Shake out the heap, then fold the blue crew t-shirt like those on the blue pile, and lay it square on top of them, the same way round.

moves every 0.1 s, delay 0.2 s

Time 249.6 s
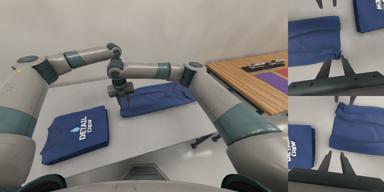C549 R470627341500600499597500526036e555566340 L457627389500600500404500473040e396555331 E500548

B501515494
R502499499501500501500
hold
R501499498
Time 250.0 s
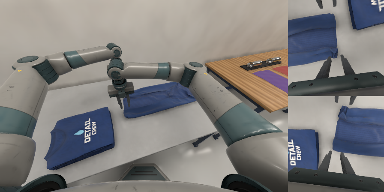C549 R471627340500600499597500526036e556566340 L457627389500600500404500473040e396554331 E500548

hold
hold
hold
hold
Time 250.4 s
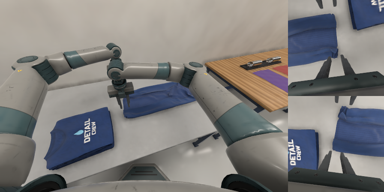C549 R470627340499600500597500526036e554566340 L456627389500600500404500473040e394555331 E500548

hold
R499506499500500499506 L502505500500500499515
R496514500501500498500 L501513501501500498500
R493525500501499496500 L501525502501500496500
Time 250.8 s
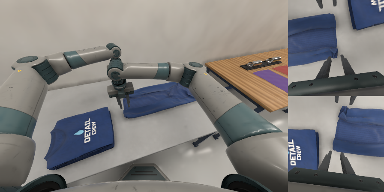C549 R470627340500600500597500526042e554566340 L456627390500600500404500473051e395555331 E500548

R492533501502499494500 L501533502502500494500
R494538501502499493500 L502538502502500493500
R496541501502500493500 L502540501502500493500
R498541500502500495500 L502540501502500495500
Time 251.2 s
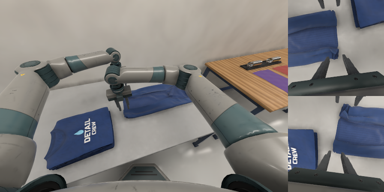C549 R467638341507600502596493527042e548570339 L456639391506600502404507473055e393561329 E500548

R500541499 L502540500e503524498
R501534499 L502534500e505519499
R501526499 L502526499e505513500
R501515499 L501515499
